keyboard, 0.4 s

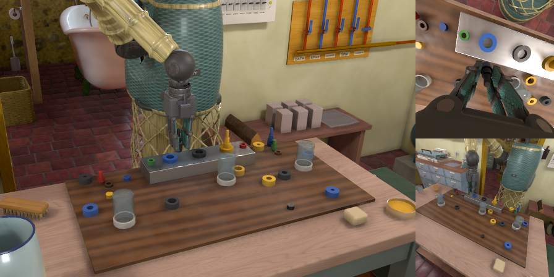R -65 585 1226, 0 100 -1, 91 0 41, 22. Camera 731, 1 42 91, 100 -3 0

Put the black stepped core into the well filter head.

> d49 f20 w64 x12
